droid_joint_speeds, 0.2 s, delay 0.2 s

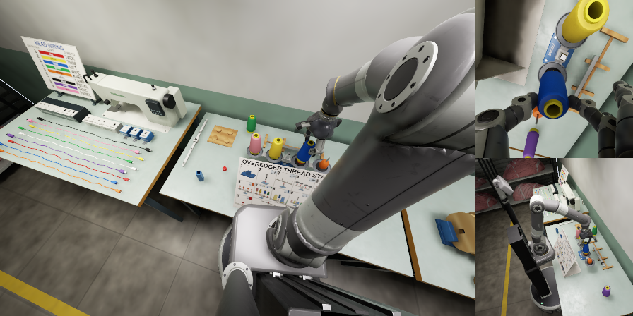R joints 15 6 -2 123 -18 57 -38, 455 -129 982, 1 -4 -100, 99 13 1, 44, tips 0 -36 176, 30 101 174, 0 31 178, -30 94 176. Torso joints 714. Base. Camera 8 162 1567, 51 4 -86, 9 -100 0

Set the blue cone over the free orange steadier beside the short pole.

[0.00, 0.06, 0.00, 0.04, 0.03, -0.12, 0.03, 0.81, 0.000, 0.000, 0.000, 0.000, 0.000, 0.000, 0.000, 0.000, 0.000, 0.000, 0.000, 0.000, 0.000, 0.000, 0.000, 0.00]
